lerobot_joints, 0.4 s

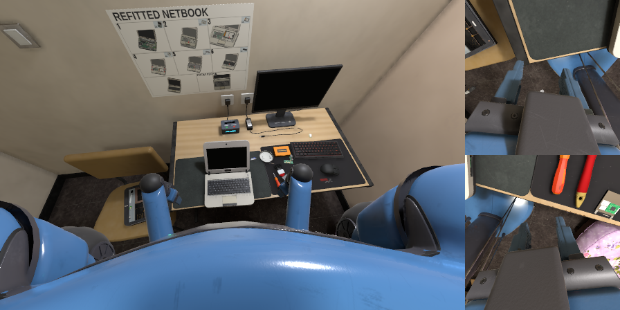R joints 15 -19 127 0 -108 -45, 302 -276 855, 0 0 -100, 49 -87 0, 41. L joints 12 -19 127 0 -108 -33, 308 264 855, 0 0 -100, -36 -93 0, 58. Torso joints 705. Base. Head -5 60. Camera 96 -5 1614, 49 -4 -87, -8 -100 0
{"right_j1.pos": 15.0, "right_j2.pos": -19.0, "right_j3.pos": 127.3, "right_j4.pos": -0.1, "right_j5.pos": -108.2, "right_j6.pos": -44.6, "right_grip.pos": 44, "left_j1.pos": 12.0, "left_j2.pos": -18.5, "left_j3.pos": 126.8, "left_j4.pos": 0.1, "left_j5.pos": -108.4, "left_j6.pos": -32.9, "left_grip.pos": 62, "t1.pos": 705.2, "forward.pos": 0.0, "left.pos": 0.0, "turn_left.pos": 0.0, "pan.pos": -4.6, "tilt.pos": 60.2}

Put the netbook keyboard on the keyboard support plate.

{"done": true}
